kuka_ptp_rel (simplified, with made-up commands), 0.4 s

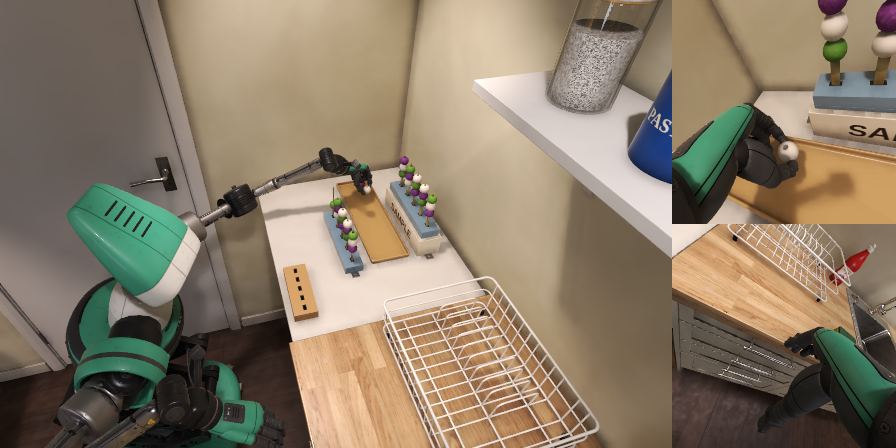R joints 79 118 -25 130 110 -74 26, 401 -356 93, 0 0 -100, 100 0 0, 96, tips 15 -12 123, 21 106 124, 4 106 125, -13 107 122, -28 104 102. L joints 102 48 -49 53 44 -70 51, 764 504 39, 33 -14 -93, -66 -74 -13, 12, tips 15 -28 124, 15 -67 125, 6 -43 68, -10 -40 61, -21 -40 55. Torso joints 101. Base. Camera 541 -723 988, 7 74 -67, 100 -9 0

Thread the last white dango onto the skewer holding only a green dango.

R: PTP_REL {A1 -0.11, A2 -0.07, A3 -0.13, A4 -0.08, A5 -0.11, A6 0.09, A7 -0.05}
L: PTP_REL {A1 -0.10, A2 10.03, A3 2.83, A4 17.58, A5 11.04, A6 -8.39, A7 -4.83}
L: GRIP(0.0)
